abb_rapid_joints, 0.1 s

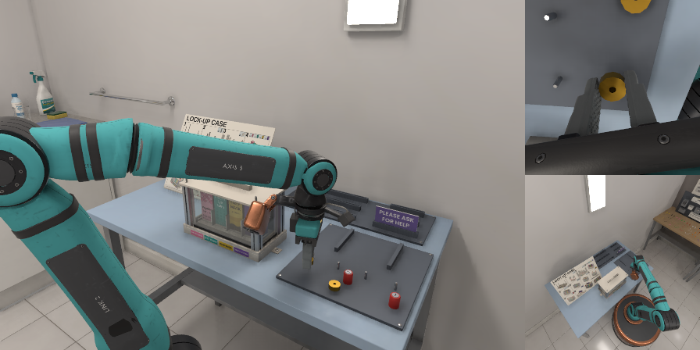R joints 45 -24 130 0 75 -142, 298 -237 872, 0 0 -100, -99 -13 0, 25. Base. Camera -402 -427 1377, 85 37 -37, 40 -92 -1
MoveAbsJ [45.0,-24.5,130.1,0.0,74.6,-142.2], vmax, fine, tool0;
g_MoveTo 25.1;
Set_base [0.0,0.0,0.0];

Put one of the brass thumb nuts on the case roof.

MoveAbsJ [41.1,-26.1,124.1,0.0,82.1,-143.1], vmax, fine, tool0;
g_MoveTo 0.0;
Set_base [0.1,0.1,0.0];
